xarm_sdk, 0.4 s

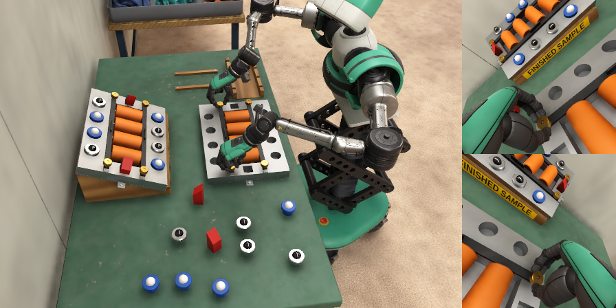R 545 -3 53, 1 0 -100, 100 -7 1, 16, tips 9 32 124, 24 61 125, 6 65 125, -10 40 60, -21 40 54. L 542 336 54, 1 0 -100, -100 7 -1, 17, tips 19 -31 124, 23 -65 126, 5 -61 124, -9 -40 60, -21 -39 54. Base. Camera 658 1310 1061, -8 -71 -70, -99 12 0
right.set_servo_cartesian([544.9, -3.4, 52.9, 179.5, -0.2, 86.3])
right.set_gripper_position(145)
right.move_thumb(9.4, 31.7, 123.5)
right.move_index(24.0, 60.8, 124.9)
right.move_middle(6.3, 65.4, 125.5)
right.move_ring(-9.8, 40.2, 60.3)
right.move_little(-21.2, 40.0, 54.4)
left.set_servo_cartesian([541.9, 335.6, 53.6, -179.5, 0.0, -94.2])
left.set_gripper_position(152)
left.move_thumb(19.3, -31.0, 123.9)
left.move_index(23.3, -64.9, 125.5)
left.move_middle(5.0, -61.4, 123.9)
left.move_ring(-9.4, -40.1, 60.1)
left.move_little(-20.8, -39.2, 54.3)
base.move(0.0, 0.0, 0.0)

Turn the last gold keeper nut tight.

right.set_servo_cartesian([545.0, -7.6, 53.4, 179.5, -0.1, 59.9])
right.set_gripper_position(2)
right.move_thumb(22.0, 61.2, 111.2)
right.move_index(21.3, 47.5, 119.9)
right.move_middle(5.3, 48.4, 117.9)
right.move_ring(-9.8, 40.7, 57.3)
right.move_little(-21.4, 41.2, 51.8)
left.set_servo_cartesian([540.1, 332.7, 52.8, -179.5, 0.1, -120.4])
left.set_gripper_position(0)
left.move_thumb(15.2, -58.6, 112.7)
left.move_index(21.2, -46.3, 118.7)
left.move_middle(5.9, -51.4, 119.8)
left.move_ring(-10.0, -40.7, 57.4)
left.move_little(-20.9, -40.3, 52.0)
base.move(0.0, -0.1, 0.0)
